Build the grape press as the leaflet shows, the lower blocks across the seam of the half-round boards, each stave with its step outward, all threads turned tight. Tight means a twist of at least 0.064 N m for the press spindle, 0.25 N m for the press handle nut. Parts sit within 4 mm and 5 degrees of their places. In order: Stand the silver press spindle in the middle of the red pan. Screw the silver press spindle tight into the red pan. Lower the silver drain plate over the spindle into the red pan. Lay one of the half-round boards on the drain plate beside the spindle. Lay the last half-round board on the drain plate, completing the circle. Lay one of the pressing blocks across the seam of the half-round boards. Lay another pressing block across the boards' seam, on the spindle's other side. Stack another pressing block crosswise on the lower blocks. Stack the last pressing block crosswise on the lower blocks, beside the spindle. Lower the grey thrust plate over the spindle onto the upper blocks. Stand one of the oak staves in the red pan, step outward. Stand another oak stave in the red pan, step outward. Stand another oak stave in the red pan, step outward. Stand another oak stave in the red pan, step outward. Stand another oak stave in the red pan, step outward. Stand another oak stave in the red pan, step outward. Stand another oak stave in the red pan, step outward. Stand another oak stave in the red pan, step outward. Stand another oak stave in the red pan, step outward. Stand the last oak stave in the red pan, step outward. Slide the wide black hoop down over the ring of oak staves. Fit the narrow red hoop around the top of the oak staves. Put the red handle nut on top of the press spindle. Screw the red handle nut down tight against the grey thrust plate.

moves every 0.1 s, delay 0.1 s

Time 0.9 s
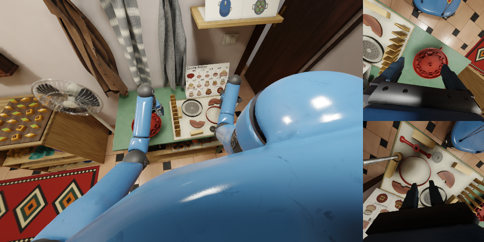C561 R585686387499600500438500422029e560643311 L463671351500600500412500453094e456635274 E472561

R557487516500477499500
R555489515500478499500
R545493511501482499500
R531498507501488499500
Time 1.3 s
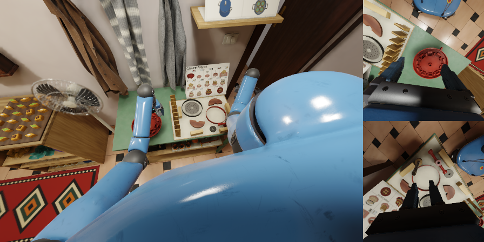C561 R610681394500600500468500405029e573633322 L463671351500600500412500453094e457635274 E472561

R517501504500493500500
hold
hold
R499499500
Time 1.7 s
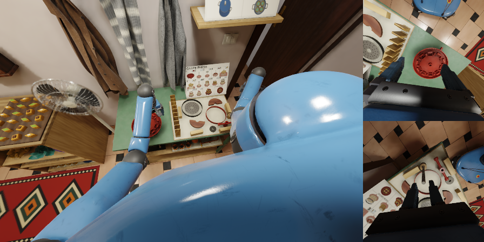C561 R616682395499600500476500403029e578628325 L463671351500600500412500453094e456635274 E472561

hold
hold
R500508500500501499500
R500517500
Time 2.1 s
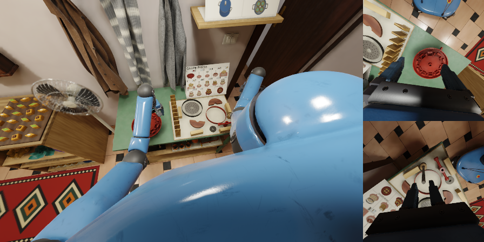C561 R616682395500600500476500403029e578628325 L463671351500600500412500453094e457635274 E472561

R499523499
R500525500501500500500
R500527500
R500526500
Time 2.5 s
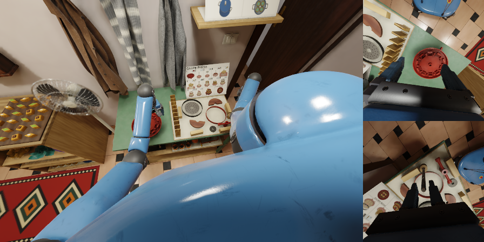C561 R616693395500600500476500403029e578629325 L463671351500600500412500453094e457635274 E472561

R500521500
R500516500
R500509499
hold
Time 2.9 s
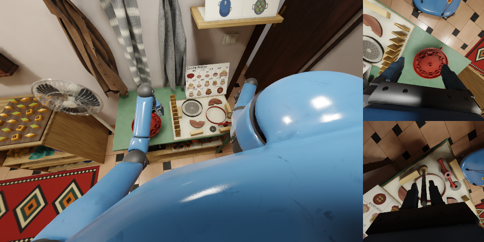C561 R616702395500600500476500403029e578627326 L463671351500600500412500453094e456635274 E472561

hold
hold
R500500500500500500471
R500500500
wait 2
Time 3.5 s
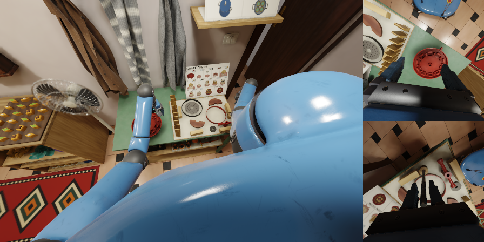C561 R616702395500600501476501403029e578627326 L463671351500600500412500453094e457635274 E472561

hold
hold
R500499500
hold
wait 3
